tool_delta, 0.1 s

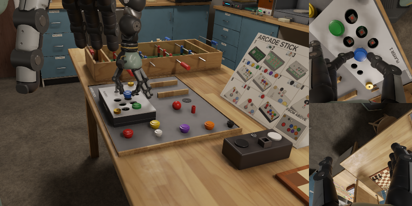R -92 90 310, 0 100 0, 23 0 97, 126, tips 0 -75 145, 23 74 147, 0 74 147, -23 74 147. L -88 419 963, -4 99 -12, -95 0 32, 27, tips 0 23 145, 23 -89 140, 0 -21 146, -23 -81 144. Base. Camera 507, 1 44 90, 100 -2 0

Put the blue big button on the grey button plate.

R500500500 L498500506500500499485t500487495i500499500m500519493r500500500 B500500500
